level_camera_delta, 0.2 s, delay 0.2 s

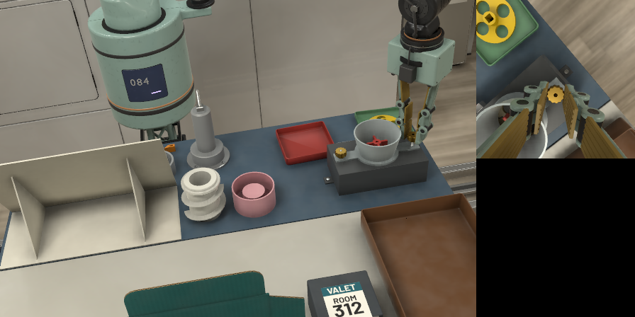R 325 922 1194, 0 100 0, 75 0 -67, 25. Camera 1037, -6 63 78, 99 10 0

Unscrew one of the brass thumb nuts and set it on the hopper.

R502487472500557500490
